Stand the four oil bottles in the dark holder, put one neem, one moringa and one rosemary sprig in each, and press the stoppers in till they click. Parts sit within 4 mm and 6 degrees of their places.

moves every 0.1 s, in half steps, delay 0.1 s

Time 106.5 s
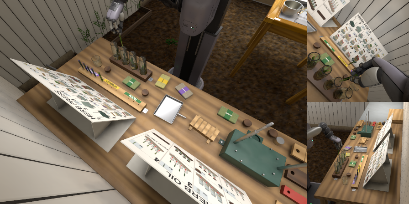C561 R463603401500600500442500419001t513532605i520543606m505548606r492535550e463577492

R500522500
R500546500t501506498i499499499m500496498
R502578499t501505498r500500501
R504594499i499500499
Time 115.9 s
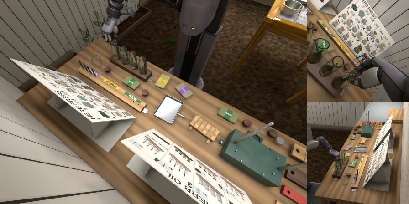C561 R450624409500600500442500419008t513529605i520549605m505549606r492535552e463592503

Rt500493500i500505500r500499503
Rt500497500
Rm500501500
Rr500500501
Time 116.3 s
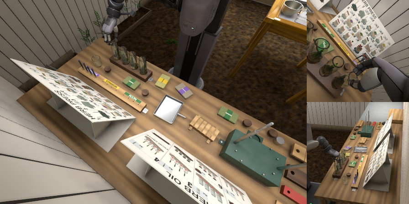C561 R450624409500600500442500419020t513522605i520555605m505556606r492534555e463592503

hold
R500494500
R499478498
R495460494
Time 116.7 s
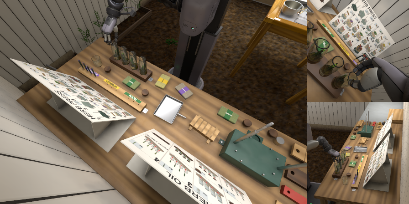C561 R450624409500600500442500419020t513523605i520555605m505556606r492534555e463592503

R475456469
R453462440e487456444
R435478414
R427492400
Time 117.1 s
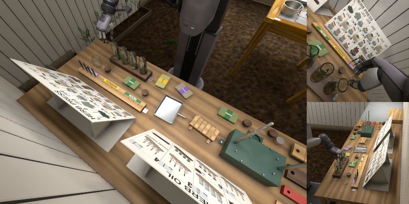C561 R445617404500600500442500419020t513523605i520555605m505556606r492534555e462587499

R422502394
R423508395
R433520408
R446532425
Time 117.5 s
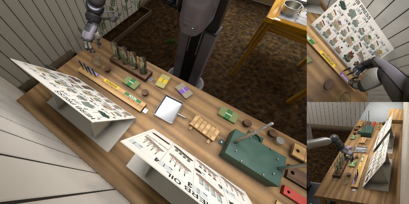C561 R433618387501600501442501419020t513523605i520555605m505556606r492534555e460580482

R461546444
R472554461
R482562474
R489564483
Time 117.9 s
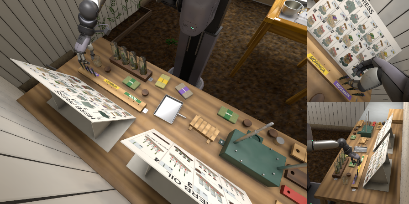C561 R426625378501600501442501419020t513523605i520555605m505556606r492534555e460580470

R495562491
R498554497
R502536499
R503518500
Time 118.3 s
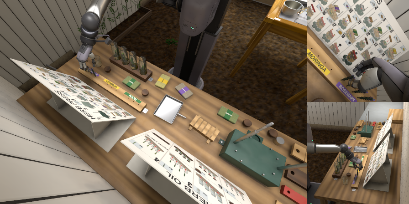C561 R424636376500600500442500419020t513523605i520555605m505556606r492534555e459584467

hold
hold
hold
Rt500505500i500496500m500495500
Rm500494500
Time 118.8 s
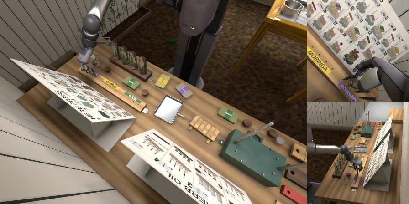C561 R424637376500600500442500419020t513523605i520555605m505556606r492534555e459584467

Rt500505500i500495500m500494500
Rt500505500i500495500m500494500
Rt500505500i500495500m500494500
Rt500505500i500495500m500494499
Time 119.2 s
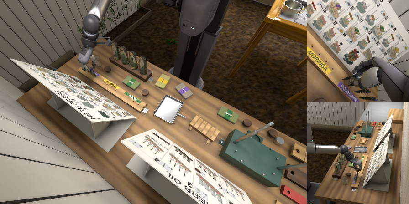C561 R424637376500600500442500419007t513529605i520549605m505548606r492534555e459584467

Rt500500499i500495500m500499499
Rt500502499i500496500m500498499
Rt500507498i499499499m500496498r500500499
Rr500500498
